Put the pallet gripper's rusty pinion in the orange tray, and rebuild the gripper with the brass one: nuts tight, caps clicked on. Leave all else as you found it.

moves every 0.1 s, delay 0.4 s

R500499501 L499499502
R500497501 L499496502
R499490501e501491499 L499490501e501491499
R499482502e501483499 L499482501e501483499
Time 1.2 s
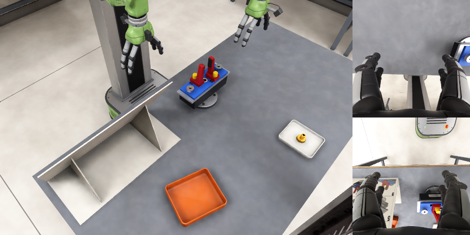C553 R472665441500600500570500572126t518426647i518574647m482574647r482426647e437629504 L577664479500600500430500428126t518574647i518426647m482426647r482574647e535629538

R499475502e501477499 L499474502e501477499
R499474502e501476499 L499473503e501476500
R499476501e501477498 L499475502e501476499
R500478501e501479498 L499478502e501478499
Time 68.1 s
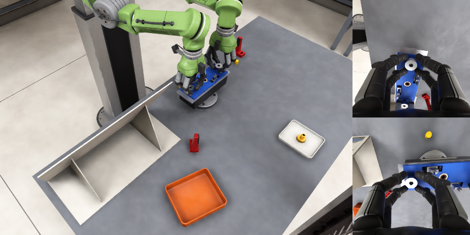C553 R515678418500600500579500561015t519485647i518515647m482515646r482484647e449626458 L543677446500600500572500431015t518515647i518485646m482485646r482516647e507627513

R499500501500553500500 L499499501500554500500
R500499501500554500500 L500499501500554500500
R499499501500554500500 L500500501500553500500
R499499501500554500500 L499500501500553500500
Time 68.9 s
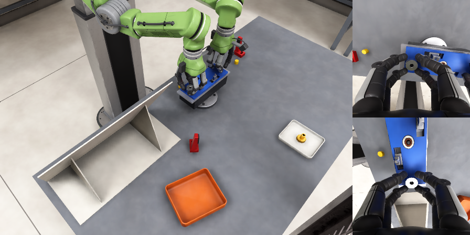C553 R515678418500600500559500419015t519485647i518515647m482515646r482484647e450631457 L543678446500600500430500429015t518515647i518485646m482485646r482516647e506622514

hold
Rt500504500i500497500m500498500r500504500 L500500501500499500500t500497500i500502500m500503500r500497500
R500499501499498500500t500506500i500495500m500495500r500506500 L500500501500498500500t500495500i500505500m500505500r500494500
R500499501499497500500t500506500i500495500r500506500 L499499501500497500500t500495500
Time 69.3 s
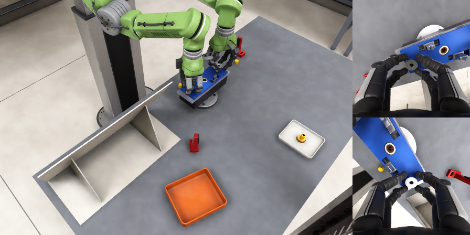C553 R515678418500600500525500403015t519485647i518515647m482515646r482484647e450632457 L543677446500600500408500461015t518515647i518485646m482485646r482516647e506620514

R499499501500493500500t500506500i500495500m500495500r500506500 L499499501500493500500t500495500i500505500m500505500r500494500
R499500501500476500500t500506500i500495500m500495500r500506500 L499499501500476500500t500495500i500505500m500505500r500494500
R499500501500457500500i500494500m500495500r500505500e499493500 L499499501500457500500t500495500i500505500m500505500r500494499
R499499501500448500500i500499499m500495500r500502499 L500499501500448500500t500498500i500505500m500505500
R499499501500447500500t500505498i500493497m500495498r500507497 L500499501500446500500t500494497i500507496m500508496r500492496
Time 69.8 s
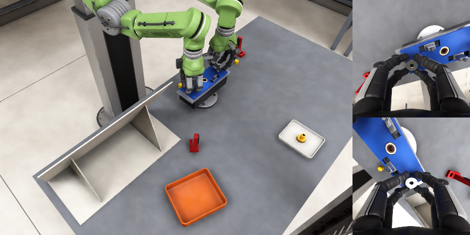C553 R515678418500600500527500404005t519490647i518511647m482512647r482489647e450632457 L543677446500600500409500458007t518511647i518488647m482489647r482511647e506620514

R500500501500446500500t499510494i500484492m500486493r500516492 L500500501500446499500t500488493i500515491m500516491r500483491
R500499501500446500500t499515491i500476487m500479488r500523487 L500500501500446499500t500483491i500521488m500522487r500477487
R500499501500446500500t499515491i500476487m500479488r500523487 L500499501500446500500t500485492
R500498501500446500500r500523487 L500498501500446500500r500478488
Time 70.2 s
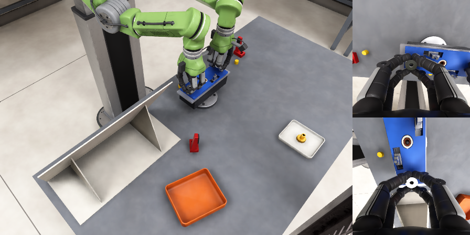C553 R515678418500600500572500431000t519495647i518509648m482508647r482493648e450630457 L543677446500600500443500418000t519507648i518492647m482492647r482507647e506622514

R500498501500446500500t500515492 L500499501500446500500
R500498501500447500500 L500499501500447500500
R499498502500446500500 L500499501500446499500
R499498502500446500500e500490500 L500499501500446499500
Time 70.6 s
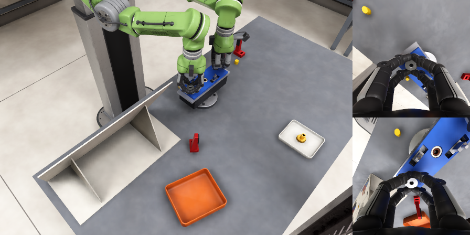C553 R515678418500600500600500503000t519497646i518508646m482506646r482495646e449629457 L543678446500600500519500402000t519505646i518495645m482494646r482505646e506625514

R500498502500446500500 L500499501500446500500
R499498502500446500500 L500499501499446500500
R499498502500446500500 L500499501500446500500
R499499502500446500500t499512493 L500499501500446500500
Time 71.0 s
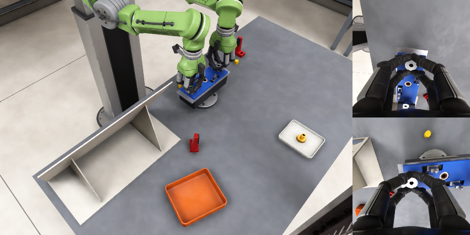C553 R515678418500600500568500574000t519497646i518508646m482505646r482495646e449626457 L543678446500600500583500445000t519505646i518495645m482494646r482504646e507628513

R499499502500446500500 L500499501500446500500
R499498502500446500500 L500499501500446500500
R499498502500446500500 L500499501500446500500
R499498501500446500500 L500499501500447500500
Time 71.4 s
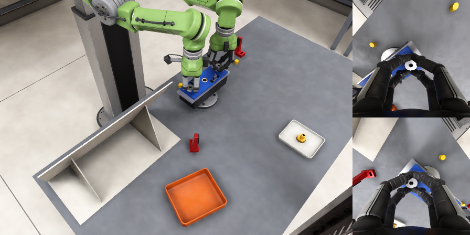C553 R515678418500600500495500600000t519499645i518506646m482505645r482495646e449623458 L543678446500600500598500521000t519505646i518495645m482494646r482504646e507630513

R499498501500447500500 L500499501500447500500
R499499501500446500500 L500499501500446499500
R499498501500446499500e500490500 L500499501500446499500
R499498502500446499500 L500499501500446500500
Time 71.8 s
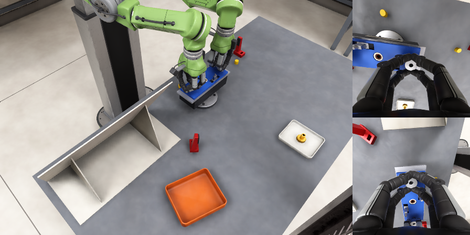C553 R515678418500600500425499566000t519499645i518506646m482505645r482494646e449620458 L543678446500600501553500585000t519505646i518495645m482494646r482504646e507632512

R499498501500446500500 L500499501499446500500
R499498501500446500500 L500499501499446500500t499485492
R499498501500446500500 L500499501500446500500
R499499501500450500500 L499499501500450500500
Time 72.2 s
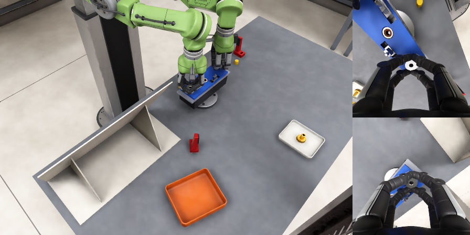C553 R515678418500600500400500492000t519500645i518506646m482505645r482495646e449617458 L543677446500600501477499597000t519505646i518495645m482496645r482502645e507634512

R499499501500469500500 L499499500500468500500
R499498501500488500500 L500499500500488500500
Rt499510495i500481490m500483491r500520490
Rt499507497i500484492m500487493r500516492
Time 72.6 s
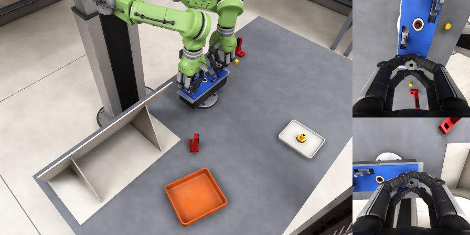C553 R515678418500600500436500423000t519500644i518506646m482505645r482495646e449614458 L543677446499600500414499551000t519505646i518495645m482496645r482502645e508635512

L499499501500500500500
Rt499507496
hold
hold
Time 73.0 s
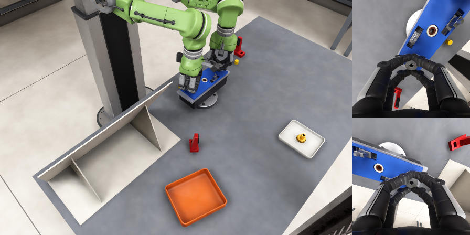C553 R515677418500600500460500408000t519500644i518506646m482505646r482495646e449612458 L543677446499600500403499525000t519505646i518495645m482496645r482502645e508635512

R499496501 L499499501500500500500
hold
hold
hold
hold
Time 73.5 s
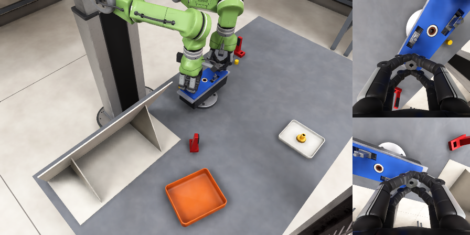C553 R515677418500600500460500408000t519499645i518506646m482506646r482495647e449612458 L543677446499600500403499525000t519505646i518495645m482496645r482502645e508635512

R499498501500501500500t499505497i500488493m500489494r500514493 L499499501500502499500t499488493i500517491m500516491r500485491
R499498501500502500500t499497500i500497497m500498498r500504497 L500499500500503499500t499497497i500506497m500505497r500496497
R499498501500503500500t499488502i500506500m500507501r500493500 L500499500500503500500t499507500i500494501m500492501r500509501
R499498501500507500500t499486502i500510501m500509501r500490500 L499498500500506500500t499509501i500490501m500488502r500513502
R498499501499524500500t499487501i500510501m500508501r500490500 L499498500500524500500t500508501i500489502m500486503r500514502
R498500501500542500500t500494501m500506501 L499500501500543500500t500505501m500492502r500511502
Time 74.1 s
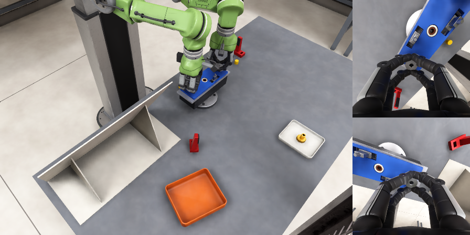C553 R515677418500600500459500409000t519499645i518506646m482506646r482495647e449612458 L543677446499600500403499525000t519505646i518495645m482496645r482502645e508635512

R499500501500551500500t500499500i500502500m500502500r500498500 L499500501500552500500t500501500i500497500m500498500r500504500
R500500500500554500500 L499499501500554500500i500499500m500501500r500499500
R499500501500554500500i500499500 L499499501500554500500i500501500
R499499501499554500500 L499500501500553500500
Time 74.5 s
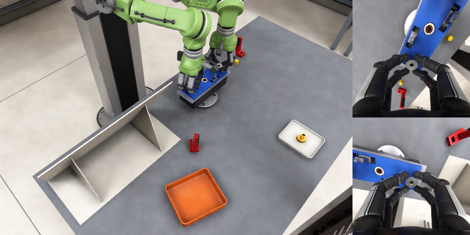C553 R515677418500600500444500417012t518485646i518514646m482514646r482486646e449613458 L543677446500600500409500542012t518514646i518487646m482487646r482513646e508635511

R499499501499554500500r500501500 L499499501500554500500
R499499501500554500500 L499499501500554500500
R499500501500554500500 L500499500500554500500
R500500500500554500500 L499500501500554500500
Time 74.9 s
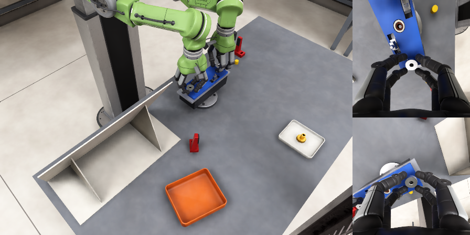C553 R515677418500600500402500480016t518484646i518516646m482516646r482484646e449617458 L543677446500600500465500594016t518515647i518484647m482484647r482516647e507634512

R500499501500553500500 L500499501500554500500
R499499501500554500500 L500499501500554500500
R499499501500554500500e501503499 L499499501500553500500
R499499501500554500500 L499499501500554500500
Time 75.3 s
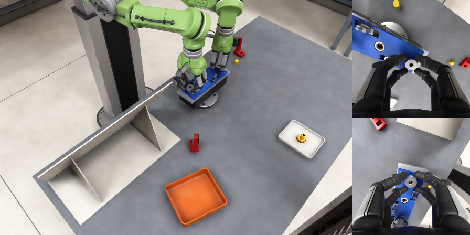C553 R515677418500600500417500556015t518484646i518515646m482516646r482485646e449620458 L543677446500600500542500591015t518515646i518485647m482485647r482516647e507633512

R499500501500554500500 L499499501500554500500
R499500501500553500500 L499499501500554500500
R499499500500553500500 L499499501500554500500
R500499500500554500500 L499500501500553500500
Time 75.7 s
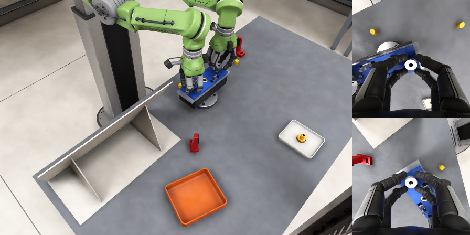C553 R515677418500600500482500598015t518484646i518515646m482516646r482485646e449623458 L543677446500600500594500533015t518515646i518485647m482485647r482516647e507631512

R500500501500554500500 L500499500500553499500
R499499501500554500500 L499499501500554500500
R499499501500554500500 L499499501500554500500
R499499501500554500500 L500499501500554500500
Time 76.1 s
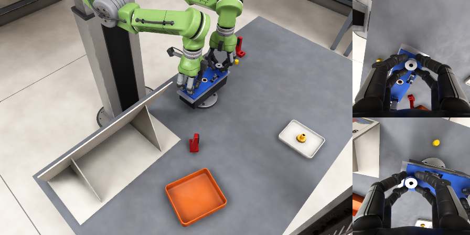C553 R515677418500600500558500582015t518484646i518515646m482516646r482485646e449625458 L543677446500600500589500455015t518515646i518485647m482485647r482516647e507629513

R499499501500553500500 L499500501500554500500
R499500501500553500500 L499499501499553500500
R500499500500554500500 L499499501499553500500
R499499501500554500500 L500499501500554500500
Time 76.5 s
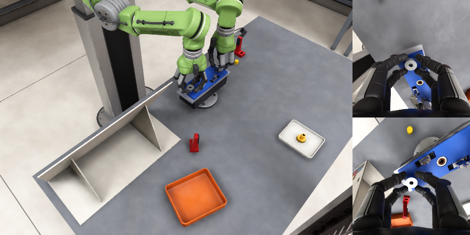C553 R515677418500600500599500515015t518484646i518515646m482516646r482485646e450628457 L543677446500600500531500405015t518515646i518485647m482485647r482516647e507626513

R499499501499554500500 L500499501500554500500
R499500501500550500500 L499500501500550500500
R500499501500531500500 L499500501500532500500
R499499501500512500500 L499499501500512500500
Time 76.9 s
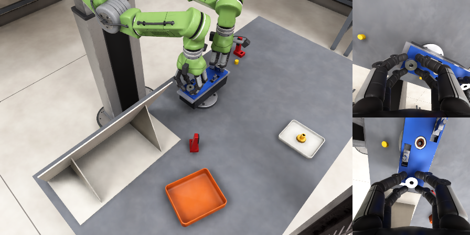C553 R515677418500600500580500440015t518484646i518515646m482516646r482485646e450631457 L543677446500600500454500411015t518515646i518485647m482485647r482516647e506624514

hold
hold
L500499500
hold
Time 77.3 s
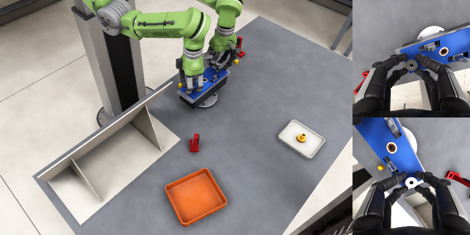C553 R515677418500600500526500404015t518484646i518515646m482516646r482485646e451633457 L543677446500600500409500459015t518515646i518485647m482485647r482516647e506622514

R500500500
hold
hold
R499500501
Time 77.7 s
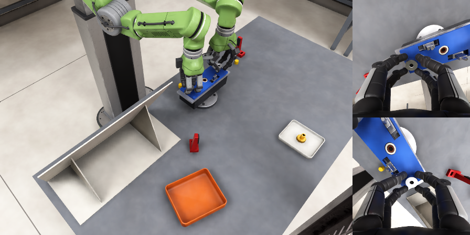C553 R515677418500600500524500403015t518484646i518515646m482516646r482485646e451633457 L543677446500600500408500460015t518515646i518485647m482485647r482516647e506621514

hold
hold
R499499501500499500500t500504500i500496500m500495500r500504500 L499499501500499500500t500495500i500505500m500505500r500495500
R499499501500498500500 L499499501500498500500
R499499501500497500500t500504500i500496500r500504500 L499499501500497500500t500495500i500505500m500506500r500495500
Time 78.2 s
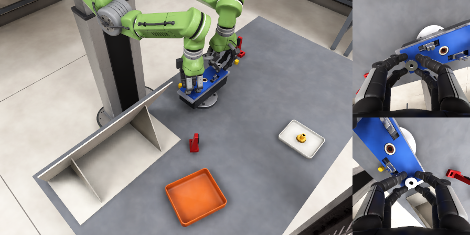C553 R515677418500600500524500403015t518484646i518515646m482516646r482485646e451633457 L543677446500600500408500460015t518515646i518485647m482485647r482516647e506621514

R499499501500497500500t500504500i500496500m500495500r500504500 L499500501500497500500t500495500i500505500m500506500r500495500
R499499501500497500500t500504500i500496500m500495500r500504500 L500500501500497499500t500495500i500505500m500506500r500495500
R500499500500494500500t500504500i500495500m500495500r500504500 L500499501500494499500t500495500i500505500r500494500
R500500500500476499500t500505500i500495500m500495500r500504500 L499499501500477500500t500497499i500504498m500505498r500495498
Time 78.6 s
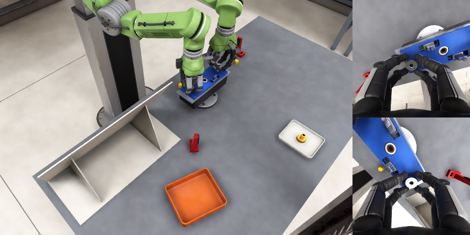C553 R515677418500600500526500403009t518487646i518513646m482512647r482487646e451633457 L543677446500600500409500459008t518512647i518488647m482488647r482512647e506621514

R499499501500457499500t500503500i500497500m500498500r500502500e498493501 L499499500499458500500t500495498i500507497m500508497r500492497
R499499501499448500500t500503498i500494497m500494497r500506497 L500500500499448500500
R499500501499447500500t500503498 L500499501500446500500
R500500501500447500500 L500499501500446500500t500495498i500507497m500508496r500493497
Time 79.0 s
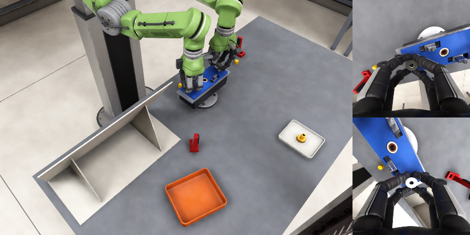C553 R515677418500600500532500405001t518492647i518509647m482508647r482492646e451632457 L543677446500600500412500453000t518507647i518493647m482493648r482509648e506622514

R499499501500447500500 L500499500500446500500m500508497
R499499501500446500500 L500499500500447500500
R499499501500446500500 L500499501500446500500
R499499501500446500500 L500499501500446499500m500509496
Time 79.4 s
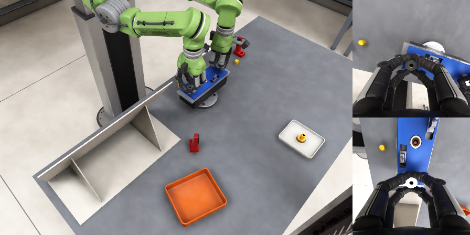C553 R515677418500600500585499448000t519494646i518507647m482506646r482493646e450630457 L543677446500600500462500408000t519507647i518494647m482493647r482507647e506624514

R500499501500446500500 L500499501500446500500
R499499501500446500500 L500499501500447500500
R499499501500447500500 L500499500500447500500
R499499501499447500500 L500500500500446500500
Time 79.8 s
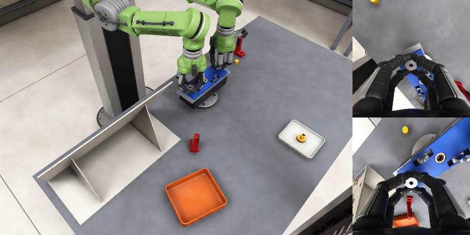C553 R515677418501600500597499524000t519494646i518507646m482506646r482492646e449628457 L543677446500600500539500408000t519506647i518494647m482493648r482506647e507627513

R499499501499446500500 L500499501500446500500
R499499501500446500500e501489500 L499499501500446500500
R499499501500446500500 L499500500500446500500
R499499501500446500500 L500500501500446500500
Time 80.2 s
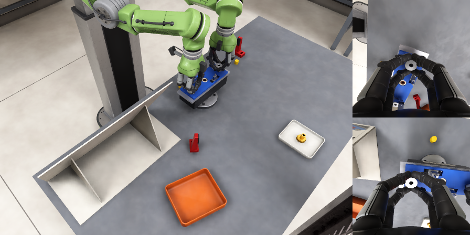C553 R515677418500600501551499586000t519494646i518507646m482506646r482492646e449626457 L543677446500600500593500463000t519506647i518494647m482493647r482506647e507629513

R500499501500447500500 L500499501500447500500
R500499501500446500500 L500500500500446500500
R499498501500446500500 L500500500500446500500
R499499501500446500500 L500500501500447500500
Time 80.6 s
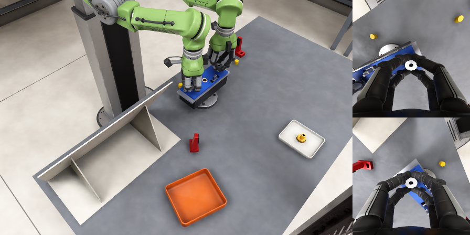C553 R515677418500600500474500597000t519494646i518507646m482506646r482492646e449622458 L543677446500600500591500541000t519506647i518494647m482494647r482506647e507631512

R500499501500447500500 L500499501500447500500
R500499501500447499500 L499499501500446500500
R499499501500446499500 L499500501500446500500
R499499501500446500500 L499499501500447500500
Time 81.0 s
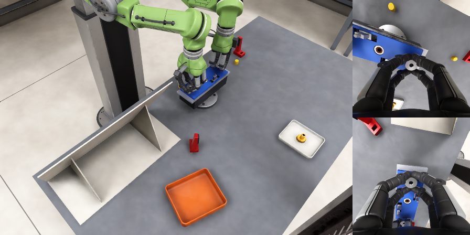C553 R515677418500600501413499549000t519494646i518507646m482505646r482492646e449619458 L543677446500600500535500594000t519506647i518494646m482494647r482506647e507633512

R499499501499446500500 L500499501500446500500
R500499501500447500500 L500500501500446500500
R499499501500450500500 L499500501500450499500
R499498501500468500500 L499499501500469499500
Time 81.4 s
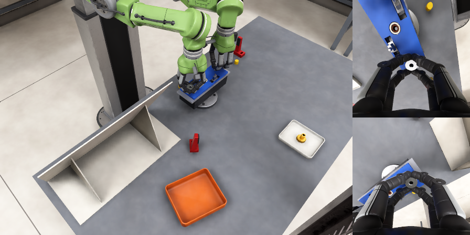C553 R515677418500600500404500473000t519494646i518507646m482506646r482492646e449617458 L543677446500600500458500591000t519506647i518494646m482494647r482506647e508634511

R499499501
Rt500502499i500496498m500496498 L500500501499498500500i500506498m500507497r500494498
hold
L499499501500500500500
